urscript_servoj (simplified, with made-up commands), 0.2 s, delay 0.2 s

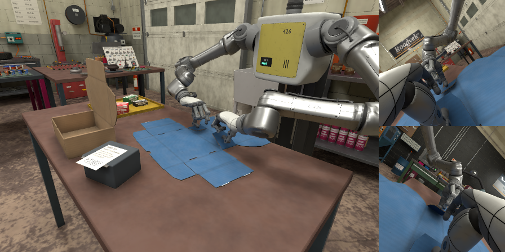R joints 35 55 -53 120 105 -35 -50, 477 -52 37, 0 50 -86, 0 86 50, 35, tips 13 13 125, 17 81 123, 6 47 80, -11 43 72. L joints 33 55 -51 120 109 -35 -54, 477 63 37, 0 -53 -85, 0 85 -53, 16, tips 17 -32 121, 17 -81 123, 6 -47 80, -11 -44 72. Torso joints 700. Base. Camera 989 639 383, -50 -78 -38, -84 54 1
right: servoj([0.6162, 0.9560, -0.9287, 2.1028, 1.8356, -0.6041, -0.8775])
right: rq_move(169)
right: set_thumb([0.013, 0.013, 0.125])
right: set_index([0.017, 0.081, 0.123])
right: set_middle([0.006, 0.047, 0.080])
right: set_ring([-0.011, 0.043, 0.072])
left: servoj([0.5762, 0.9684, -0.8842, 2.0964, 1.8975, -0.6138, -0.9449])
left: rq_move(216)
left: set_thumb([0.017, -0.032, 0.121])
left: set_index([0.017, -0.081, 0.123])
left: set_middle([0.006, -0.047, 0.080])
left: set_ring([-0.011, -0.044, 0.072])
set_torso([0.700])
set_base([0.000, 0.000, 0.0000])

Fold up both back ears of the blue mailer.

right: servoj([0.8500, 1.0583, -1.0350, 2.2459, 1.4988, -0.7178, -0.3203])
right: rq_move(181)
right: set_thumb([0.014, 0.019, 0.123])
right: set_index([0.016, 0.081, 0.124])
right: set_ring([-0.011, 0.044, 0.071])
left: servoj([0.5364, 0.9194, -0.8676, 2.0452, 1.9301, -0.6244, -1.0308])
left: rq_move(182)
left: set_thumb([0.015, -0.018, 0.123])
set_base([0.000, 0.000, 0.0002])
